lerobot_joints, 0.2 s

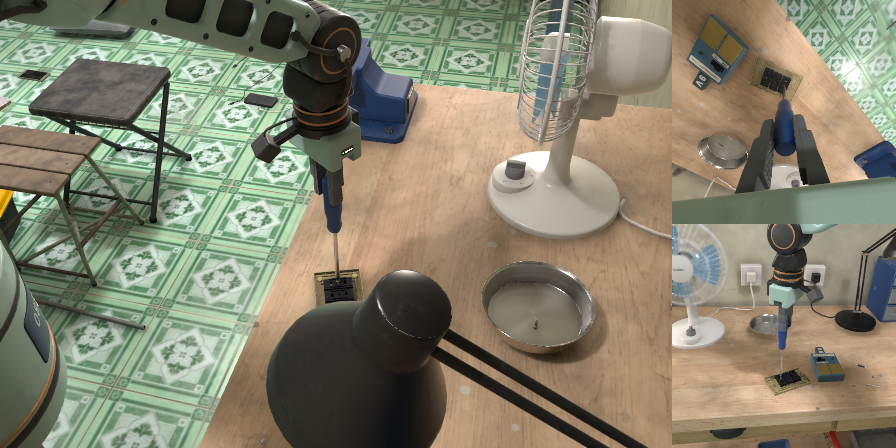R joints 53 45 49 99 -41 55 2, 561 -183 182, 0 0 -100, -18 98 0, 19. Torso joints 249. Camera 269 -782 775, 32 65 -69, 87 -49 -5
{"j1.pos": 52.8, "j2.pos": 45.3, "j3.pos": 49.0, "j4.pos": 99.0, "j5.pos": -41.1, "j6.pos": 55.2, "j7.pos": 2.0, "grip.pos": 23, "t1.pos": 248.6}

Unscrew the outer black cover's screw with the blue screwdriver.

{"j1.pos": 57.3, "j2.pos": 51.0, "j3.pos": 57.0, "j4.pos": 98.9, "j5.pos": -49.7, "j6.pos": 59.1, "j7.pos": -34.4, "grip.pos": 0, "t1.pos": 248.0}
